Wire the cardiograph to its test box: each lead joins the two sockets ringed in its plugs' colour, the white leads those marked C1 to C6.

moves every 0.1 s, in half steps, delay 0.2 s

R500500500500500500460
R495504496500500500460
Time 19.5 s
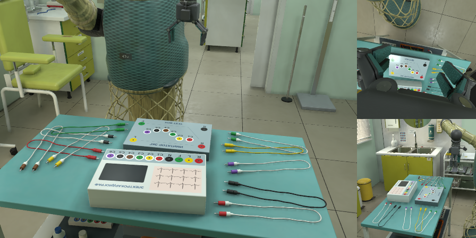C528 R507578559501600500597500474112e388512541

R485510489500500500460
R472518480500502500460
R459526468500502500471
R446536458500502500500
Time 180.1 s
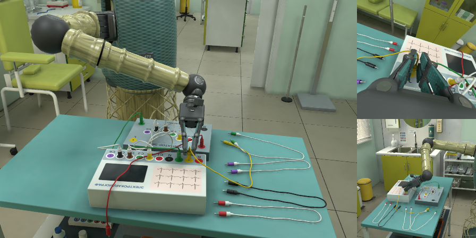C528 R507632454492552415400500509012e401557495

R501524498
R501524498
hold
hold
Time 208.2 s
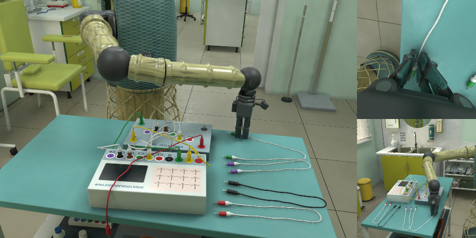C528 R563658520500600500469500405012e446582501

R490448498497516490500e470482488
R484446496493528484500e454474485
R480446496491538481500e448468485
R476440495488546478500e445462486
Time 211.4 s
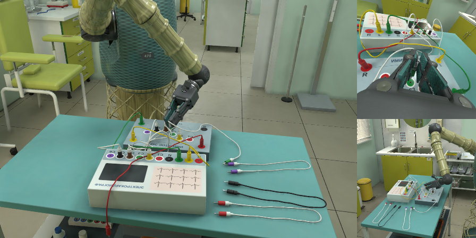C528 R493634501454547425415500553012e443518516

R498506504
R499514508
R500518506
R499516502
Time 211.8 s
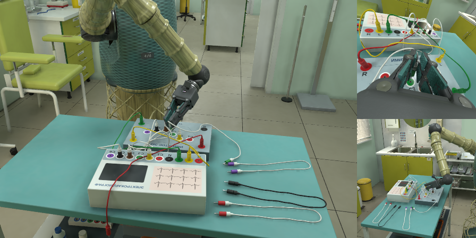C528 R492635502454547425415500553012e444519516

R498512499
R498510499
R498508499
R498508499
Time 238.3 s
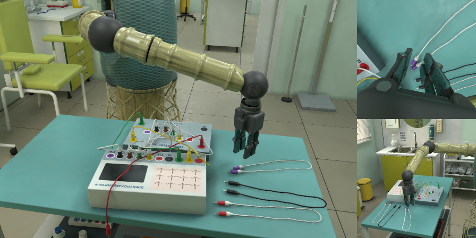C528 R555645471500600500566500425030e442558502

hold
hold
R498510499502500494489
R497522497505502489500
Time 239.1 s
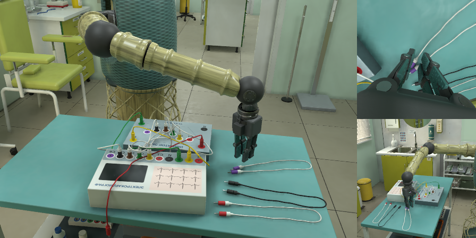C528 R554650471508600504565497424019e437564499

R502526501
R502520501
R502512501
hold
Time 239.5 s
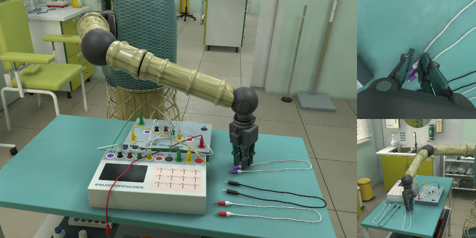C528 R555657471512599505565496424019e436568499

hold
R500502500500500500481
hold
hold
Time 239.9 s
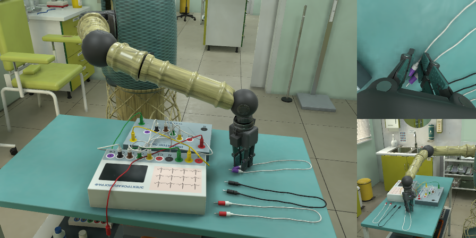C528 R555657471512599505565496424019e436568499

hold
hold
hold
hold
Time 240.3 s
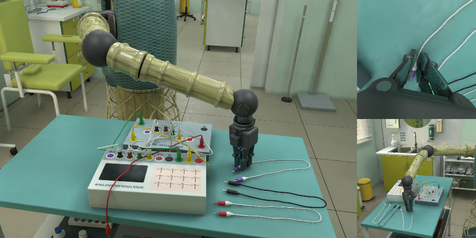C528 R555657471512599505565496424012e436568499

hold
hold
hold
R499488502
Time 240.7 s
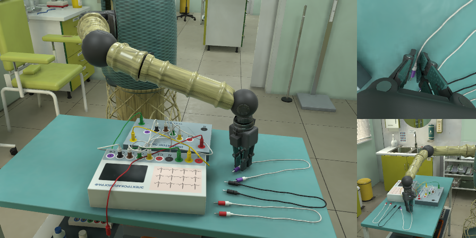C528 R555657471512599505565496424012e436568499

R499474502503500499500
R495452502503504497500
R489436506507506492500
R483420510512508486500
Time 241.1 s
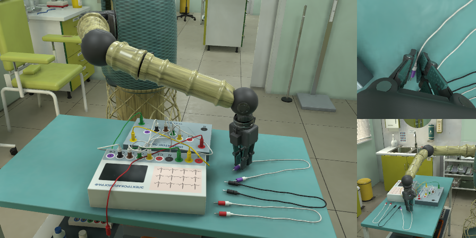C528 R554654471513599506564496424012e434566498

R475410514517512481500
R467402517519514480500
R461400521521516476500
R447412528520516473500
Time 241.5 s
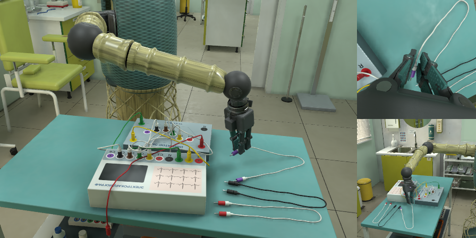C528 R550636473524596513558496419012e419560496

R432430535520516472500
R417452539518516471500
R408472544518516471500
R407486548518514473500
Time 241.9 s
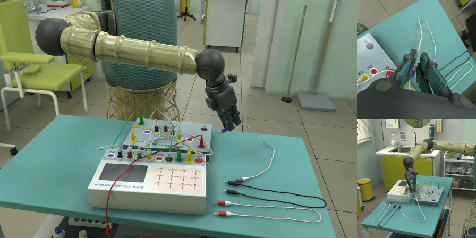C528 R538619480545587521547497412012e391560495

R405494547515514474500
R405496547513514473500
R402498549513514473500
R403498547511514472500
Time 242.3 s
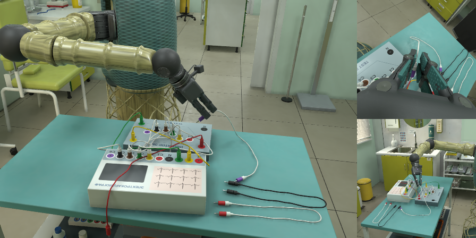C528 R518616489564574523535498407012e360568501

R403498547511512474500
R405496547509512473500
R407498546509512473500
R413508542508512475500
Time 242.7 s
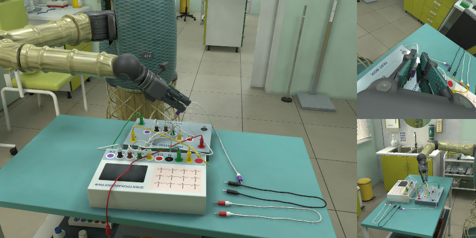C528 R494615501581556519524499403012e330577515

R425522536505510476500
R446542527505508483500
R464558520503504488500
R478562512500502494500
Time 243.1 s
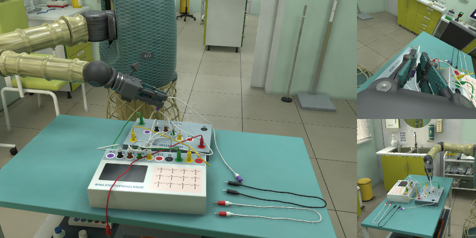C528 R479618508589542515516500401012e310587531

R484558508502502496500
R491542505
R497528503
R500514500
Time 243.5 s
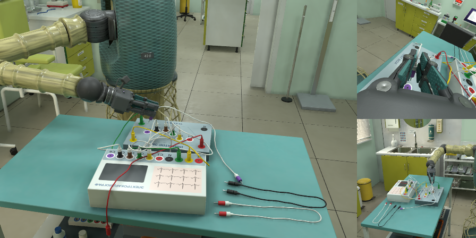C528 R474630511592537513514500401012e307594536

R502504501
hold
hold
R497506497
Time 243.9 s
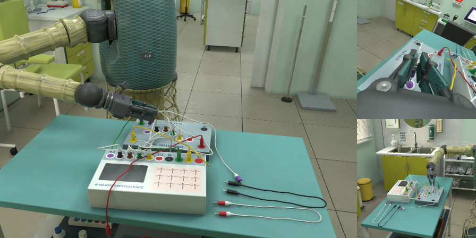C528 R473633511592538513514500401012e307595537

R493514495
R495516496
R499516497
R503512499
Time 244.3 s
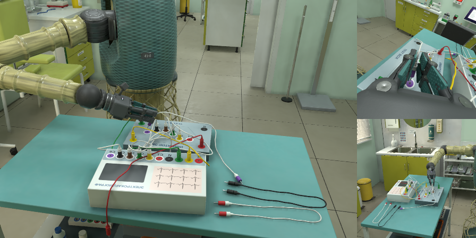C528 R473635510592538514515500401012e306596537

R504510502
R504508502
R503508499
R503508499
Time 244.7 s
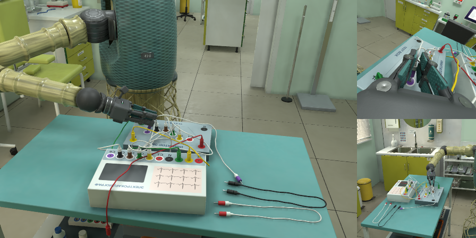C528 R473638510592538513514500401012e307597537

R504506502
R504506502
R502506501
R500506500
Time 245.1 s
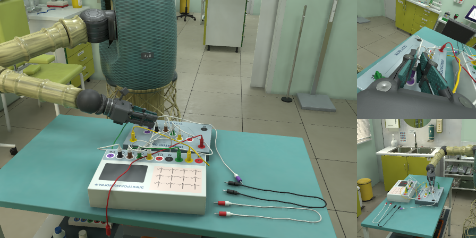C528 R473639510592538513514500401012e307598537

R498506499
R494504500500500506500
R490504498499500513500
R487504499497500518500
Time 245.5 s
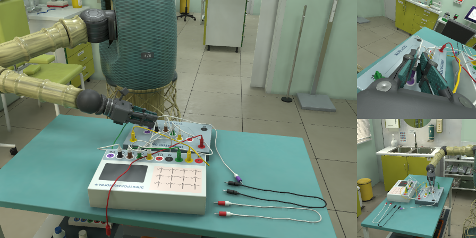C528 R473639510592538513514500401012e307597537

R486504498496500520500
R486506497499500519500
R488508497499500519500
R490506498498500516500
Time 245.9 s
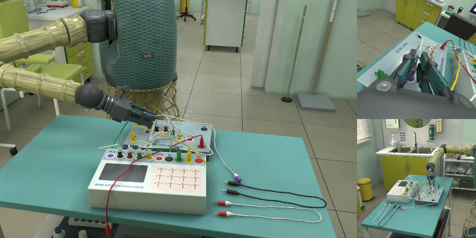C528 R471638510587548512514500401013e307590535

R494504500498500510500
R496502498500500506500
hold
hold
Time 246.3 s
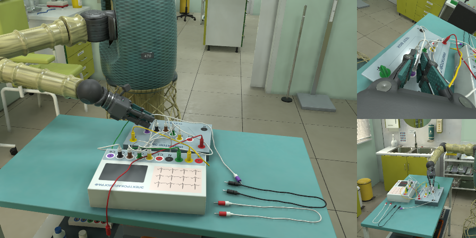C528 R470639509583555512514500401012e308587534

R500506500
R502510501
R504512502
R504514502
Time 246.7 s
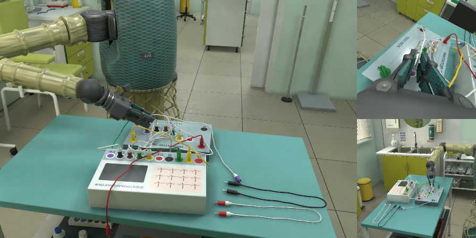C528 R470639509582555512514500401012e308587533

R506514500
R506514500
hold
R504516500
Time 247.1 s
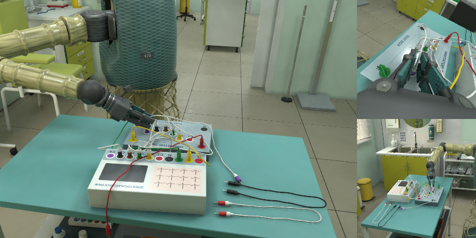C528 R470640509582556512514500401012e309587533

R506516500
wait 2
R502508501
R502502501
R502498501
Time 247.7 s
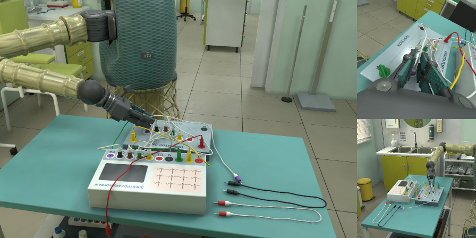C528 R470640510582556512514500401012e309587533

R502496501
R502498501
R502500501500500500510
R502500501500500500507
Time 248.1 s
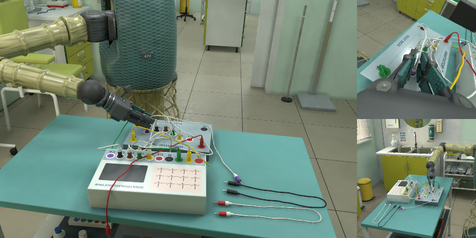C528 R470640509582556512514500401012e309587533

hold
hold
R497498501
R491492501
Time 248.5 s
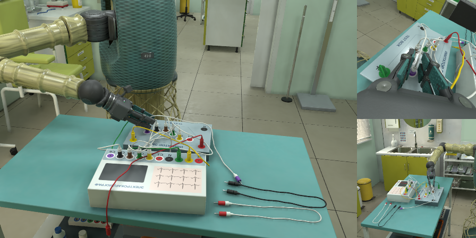C528 R470640509582556512514500401019e309586533

R482482497
R472468495
R467454495499496502500
R478440495499484508500
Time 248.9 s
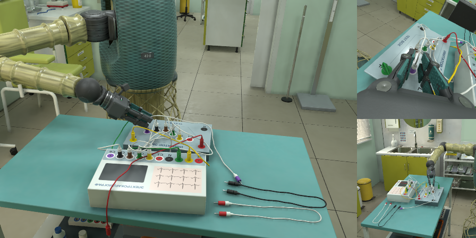C528 R466636509582556512514500401019e306585536

R496430494497474514500
R518430488494466519500
R534440481493460521517
R554462473492458520500
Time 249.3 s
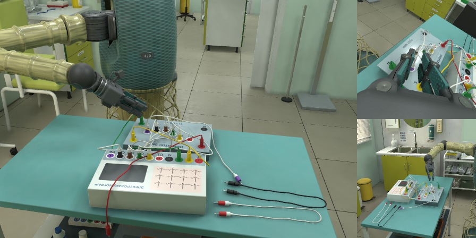C528 R464622507574563524531500405019e309579533

R572484461489458521500
R586500453487458521500
R592504449485456520500
R595506448482454518500
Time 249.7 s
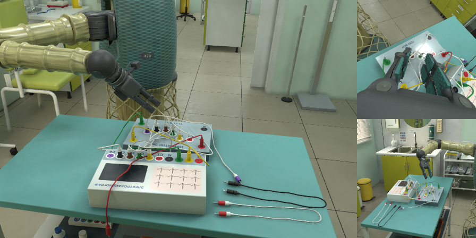C528 R478617499553575539559500419036e333573513

R596506446480454518500
R596506444478456517500
R594506444477456514500
R596506446476456512500
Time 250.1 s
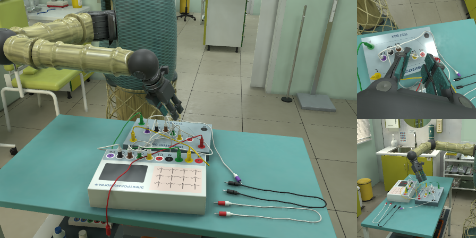C528 R500619486526587542585500447036e367567499

R594508446475456509500
R594514446473454508500
R592524445471452508500
R588540448470450505500
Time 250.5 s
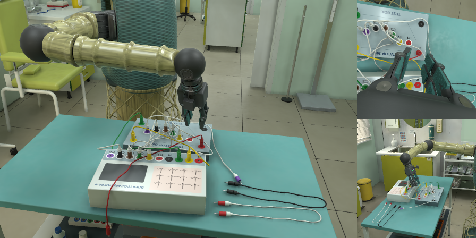C528 R517620475509594533597500475036e399563495

R581556451470452500500
R569568457471454497500
R558574463474456496500
R548568472478464495500
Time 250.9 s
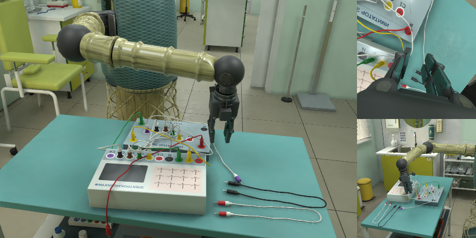C528 R535631465499599515599500511036e423565496

R537556478483472495500
R526542485486480497500
R515526489491488496500
R508512497494494498500
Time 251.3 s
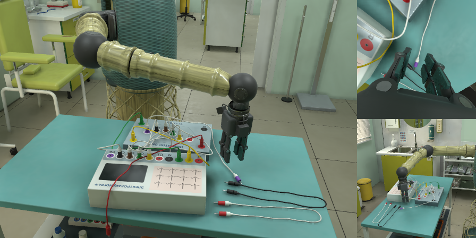C528 R543643460499600503595500532036e431570497

R502504501
hold
hold
R502512501500500500486
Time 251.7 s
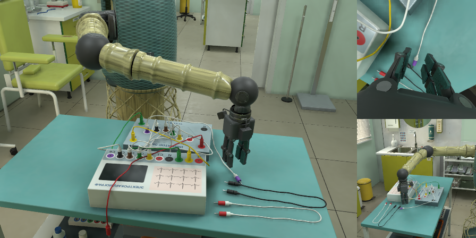C528 R544645459500600500594500535036e432570497

R504526502500502500500
R506538502500504500500
R506540502
R504538502498502499500
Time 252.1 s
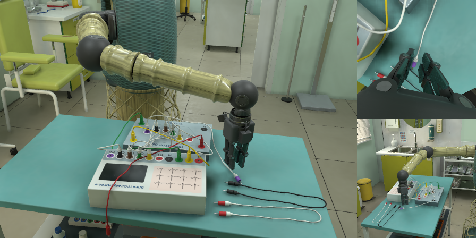C528 R545650459500600500594500534022e433573497

R502532501
R499528502
R499522502
R500512500
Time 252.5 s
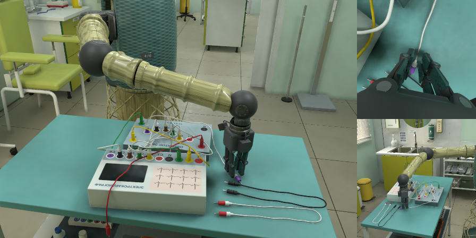C528 R545657460500600500595500533022e433576498

hold
R500502500500500500478
hold
hold
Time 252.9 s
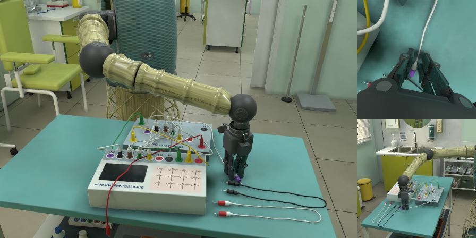C528 R545658460500600500594500533020e434577498

hold
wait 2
R500488500
R500472500502502501500
R496450500506508502500
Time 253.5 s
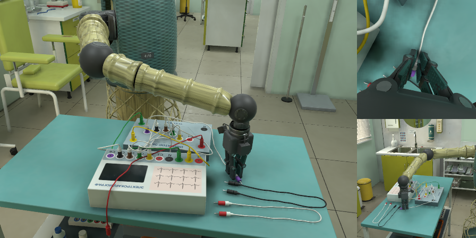C528 R545658460500600500594500533012e433577498

R488436502510516502500
R482416501516528502500
R478402502522536505500
R477394504526540504500
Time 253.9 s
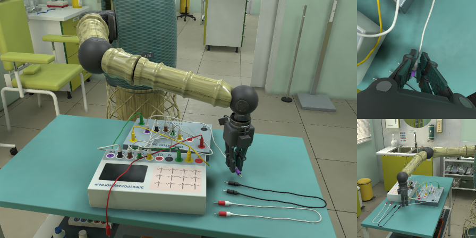C528 R543647460499600505597499524012e432571497

R476392505527540502500
R470394505529542499500
R462398508529544497500
R446410517533546494500
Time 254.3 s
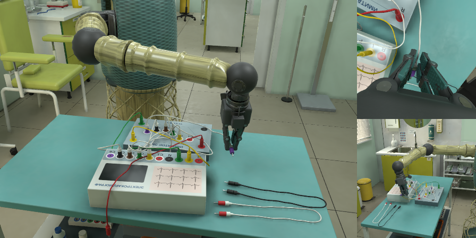C528 R538624461502597523600500494012e427563497

R429426525532548491500
R413450533531548489500e357516489
R404468539529546488500e341528497
R399482536528544485500
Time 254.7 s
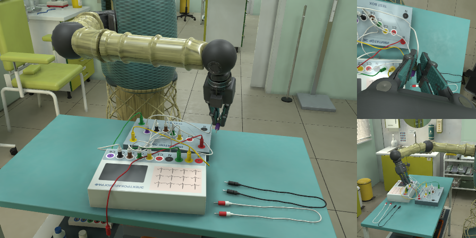C528 R525606465518590540592499460012e403562495

R397488529525542482500
R393492519523542481500
R391496507523544481500
R393498493520542478500
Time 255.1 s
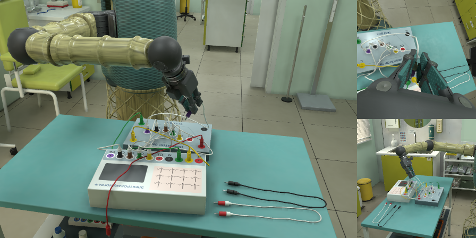C528 R504602472542578545574499432012e367569499

R395502481518542477500
R395502472514542476500
R396502468512540475500
R398506469510540476500
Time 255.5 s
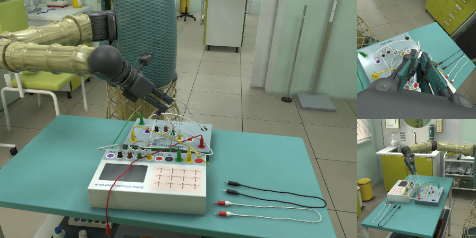C528 R480602469567564537548500412012e336577512

R403510469507540477500
R417524477507534479500
R435542484505526483500
R457558489503518488500
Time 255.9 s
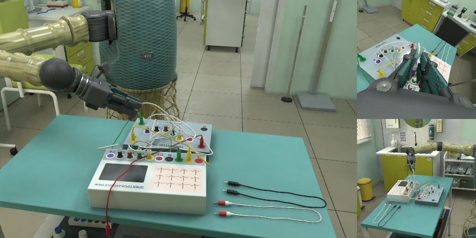C528 R458604463586548518520500402012e314584528

R472566495500512494500
R481566499500508496500
R487562501500506496500
R493546501
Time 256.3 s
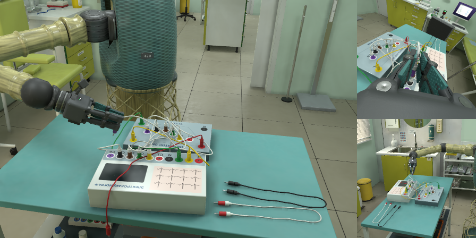C528 R449616461591541507508500400012e306590536

R497530501500502500500
R500514500
hold
hold
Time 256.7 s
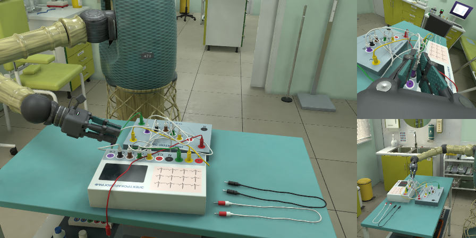C528 R448626461592539505505500400012e306593537

hold
hold
R496506498
R493512497
R495516496
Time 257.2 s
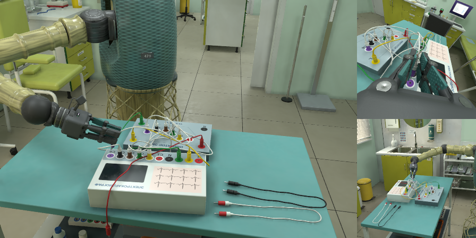C528 R447626461592540505505500400012e306593537

R499514497
R502512501
R504510502
R504508500
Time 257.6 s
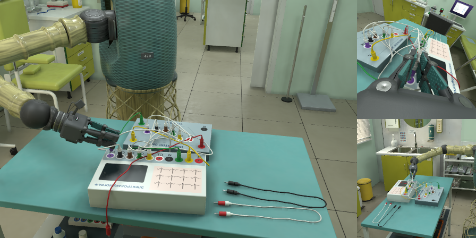C528 R447630460592540505505500400012e306594537

R504508500
R504506502
R502504501
R502504501
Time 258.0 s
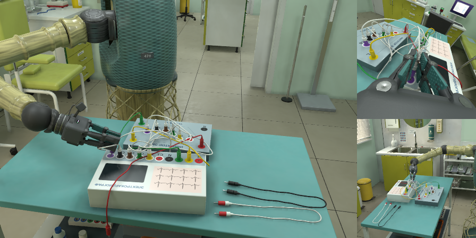C528 R447631460592540505505500400012e306595537

R502504501
R500506500
R497506501
R496504500500500506500
R494504500500500515500
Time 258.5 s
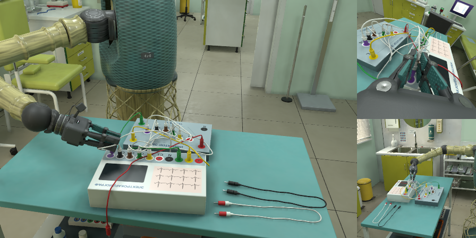C528 R447631460592539505505500400012e306595537

R490502498500500522500
R487502499498500521500
R489504500498500521500
R489506500501500520500
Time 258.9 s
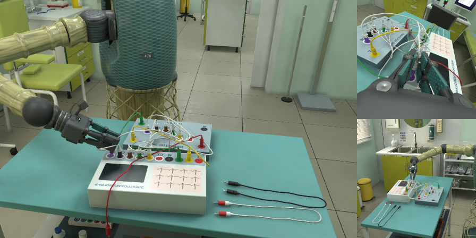C528 R446631460587550505506500400012e307590536

R490506498501500518500
R492506499499500513500
R496504500499502508500
hold
